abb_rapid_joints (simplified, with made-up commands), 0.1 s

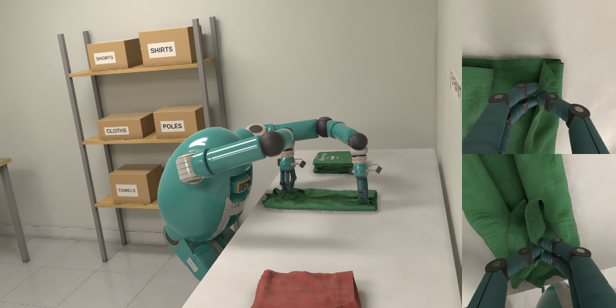R joints 136 15 -82 102 -77 81 24, 294 149 63, 1 -3 -100, 1 -100 3, 0, tips 0 -5 141, 12 8 144, -12 8 144. L joints 102 70 -68 92 -85 75 -28, 594 203 32, 12 -22 -97, 26 -93 24, 0, tips 0 5 143, 12 -8 146, -12 -7 146. Torso joints 359. Base. Camera 1272 -1601 809, -56 78 -27, 82 56 -11
T_ROB_R: MoveAbsJ [136.0,14.9,-81.8,101.6,-76.6,81.4,23.8], v10, fine, tool0;
T_ROB_R: g_MoveTo 0.0;
T_ROB_R: Set_thumb [0.0,-5.4,141.4];
T_ROB_R: Set_index [11.5,7.6,144.2];
T_ROB_R: Set_middle [-11.5,7.8,144.5];
T_ROB_L: MoveAbsJ [102.1,69.7,-67.7,92.2,-84.9,75.3,-28.2], v10, fine, tool0;
T_ROB_L: g_MoveTo 0.0;
T_ROB_L: Set_thumb [0.0,4.7,143.2];
T_ROB_L: Set_index [11.5,-8.0,146.0];
T_ROB_L: Set_middle [-11.5,-6.6,145.9];
Set_torso [358.8];
Set_base [0.0,0.0,0.0];

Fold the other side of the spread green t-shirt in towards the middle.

T_ROB_R: MoveAbsJ [135.3,14.0,-82.7,101.2,-77.6,80.7,24.1], v60, fine, tool0;
T_ROB_R: Set_thumb [0.0,11.1,132.0];
T_ROB_R: Set_index [11.5,-7.3,137.0];
T_ROB_R: Set_middle [-11.5,-8.1,136.5];
T_ROB_L: MoveAbsJ [101.9,69.8,-67.7,92.4,-85.0,75.1,-28.2], v20, fine, tool0;
T_ROB_L: Set_thumb [0.0,-3.3,139.2];
T_ROB_L: Set_index [11.5,0.0,142.7];
T_ROB_L: Set_middle [-11.5,0.4,142.4];
Set_base [-0.1,0.1,0.0];
